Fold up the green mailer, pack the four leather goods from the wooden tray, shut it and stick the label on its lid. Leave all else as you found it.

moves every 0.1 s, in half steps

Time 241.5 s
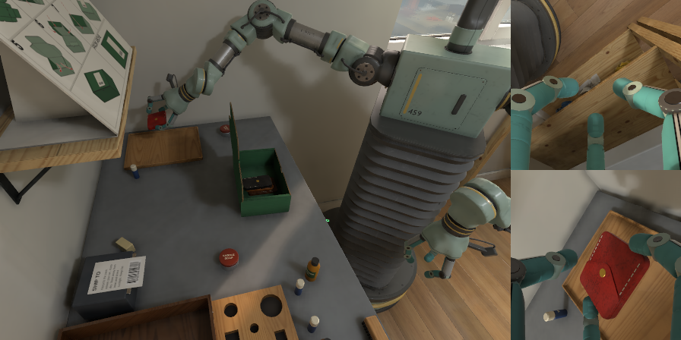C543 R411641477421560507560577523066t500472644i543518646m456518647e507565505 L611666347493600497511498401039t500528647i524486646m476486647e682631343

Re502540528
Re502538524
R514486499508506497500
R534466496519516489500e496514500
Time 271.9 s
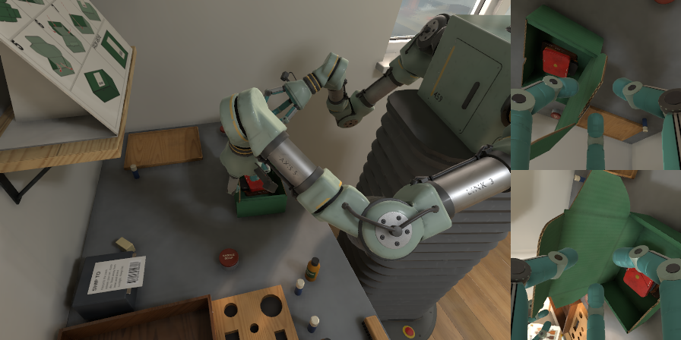C543 R510617445422559479562578487040t500472646i524514646m476514646e587638486 L493618374494593535462531413039t500528647i524486646m476486647e552592321

R493484568477534432500e399380595
R486488563477534432500e413354626
R478498557477536430500e430358607
R471502546475536430500e441378564
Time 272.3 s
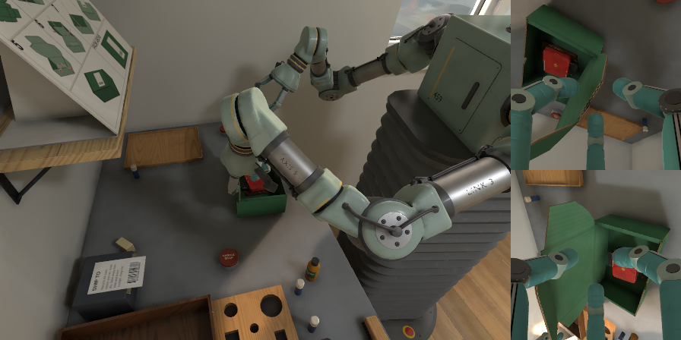C543 R507616456447583483582545464040t500472646i524514646m476514646e572616503 L493618374494593535462530413039t500528647i524486646m476486647e552592321

R467506536473536430500e446400530
R464506530473534432500e449416508
R460506525474532436500e449428490
R448504520476530442500
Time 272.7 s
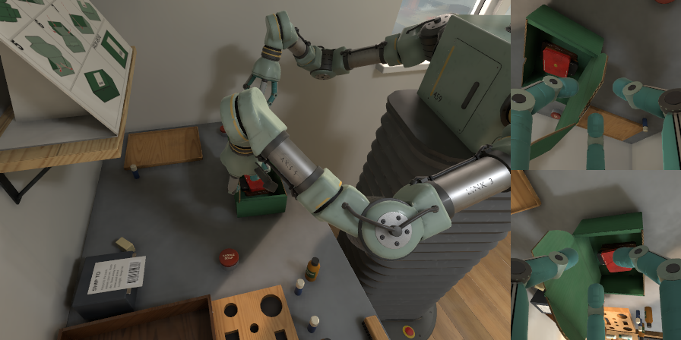C543 R502618461480595476582503443040t500472646i524514646m476514646e563600508 L493618374494593535462531413039t500528647i524486646m476486647e552592321

R433500511479526452500
R414496496482522467500
R409492486488518477500
R415492482491514485500
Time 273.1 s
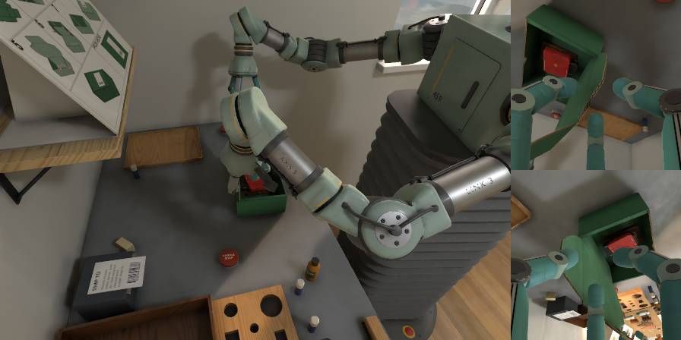C543 R488618462499594466571477433040t500472646i524514646m476514646e552590497 L493618374494593535462530413039t500528647i524486646m476486647e552592321

R439494484495510492500
R469496490
R492498495500502500500
hold
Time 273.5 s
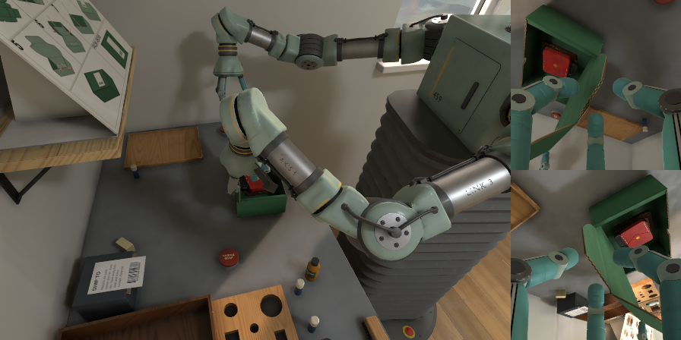C543 R480618460502593464567472431040t500472646i524514646m476514646e547584488 L493618374494593535462531413039t500528647i524486646m476486647e552592320

hold
hold
hold
hold
R506494496
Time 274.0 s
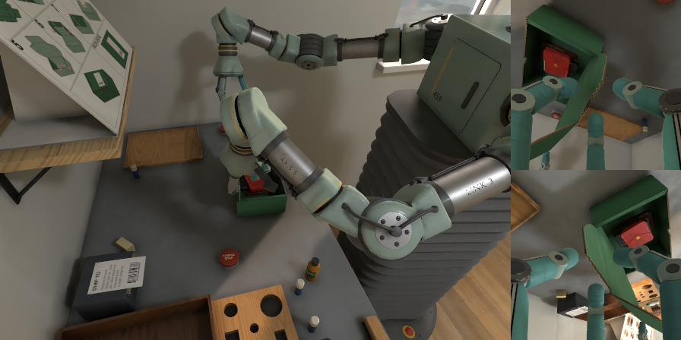C543 R480618460502593464567472431040t500472646i524514646m476514646e547584488 L493618374494593535462531413039t500528647i524486646m476486647e552592320

R508494497
hold
hold
hold
